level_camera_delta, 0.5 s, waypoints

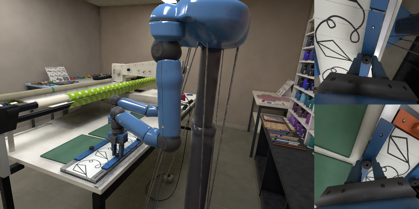R -255 522 1209, 0 100 0, 98 0 21, 32. L -185 521 925, 0 100 0, 93 0 -38, 32. Base. Camera 1422, 1 25 97, 100 -5 0

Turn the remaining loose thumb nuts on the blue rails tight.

R500500500500379501485 L500500500500378500485 B500500500
